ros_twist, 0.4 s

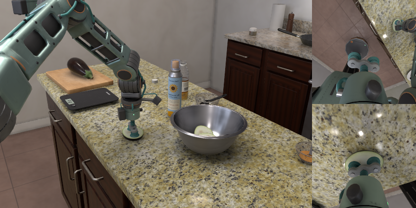R 603 -286 9, 1 -1 -100, -80 -59 0, 40. L 455 -53 363, 0 0 -100, 0 -100 0, 40. Camera -265 -697 540, 86 32 -40, 35 -94 0

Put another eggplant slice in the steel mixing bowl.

right_twist: {linear: {x: 0.000, y: 0.000, z: -0.001}, angular: {x: 0.00, y: 0.00, z: 0.00}}
right_gripper: {position: 0.000}
left_twist: {linear: {x: 0.000, y: 0.000, z: 0.000}, angular: {x: 0.00, y: 0.00, z: 0.00}}
left_gripper: {position: 0.040}
